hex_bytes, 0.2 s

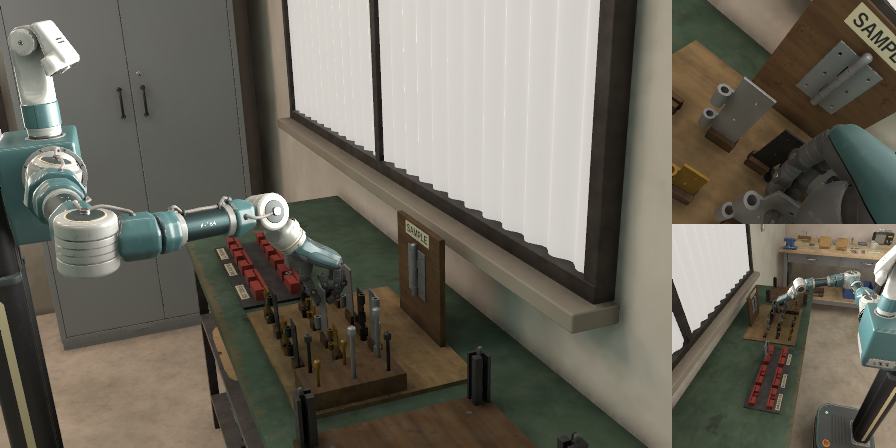R -60 597 1296, 0 100 -1, 95 0 31, 7, tips 15 35 124, 24 57 125, 6 57 125, -10 40 66, -22 39 60. Base. Camera 1490, -2 33 95, 100 6 0

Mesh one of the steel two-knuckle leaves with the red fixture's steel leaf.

800800800800800800FFF80181C8008007D38037FF7DD800800800800800800800800800800
